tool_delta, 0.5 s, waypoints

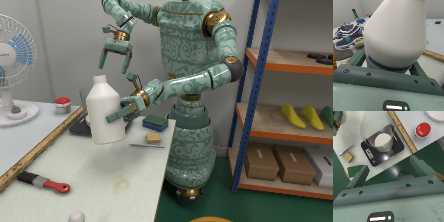R -217 283 995, -24 86 -46, -89 -1 45, 110. L -175 339 648, -72 17 -68, -58 38 72, 95. Camera 495, 2 43 90, 100 -4 0

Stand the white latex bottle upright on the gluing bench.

R500500500 L442469518506490463494
